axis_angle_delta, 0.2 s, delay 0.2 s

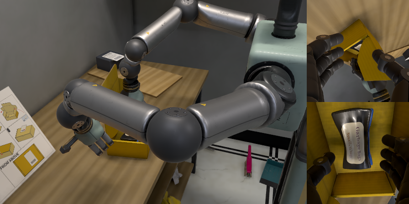R 540 69 87, 0 0 -100, -98 -20 -1, 72, tips 0 -46 145, 23 44 146, 0 44 147, -23 44 147. L 558 305 171, 11 -57 -82, 85 -37 38, 45, tips 0 32 145, 23 -30 147, 0 -30 147, -23 -30 147. Base. Camera 108 959 799, 30 -79 -54, -94 -35 -2

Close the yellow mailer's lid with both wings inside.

right position: -0.1 -0.1 0.9; rotation: -0.49 0.86 -0.11 0.2; gripper: 7.2; thumb: 0.0 0.0 0.0; index: 0.0 0.0 0.0; middle: 0.0 0.0 0.0; ring: 0.0 0.0 0.0
left position: 0.0 0.0 0.0; rotation: 0.89 0.40 0.19 0.1; thumb: 0.0 0.0 0.0; index: 0.0 0.1 0.0; middle: 0.0 0.0 0.0; ring: 0.0 0.0 0.0
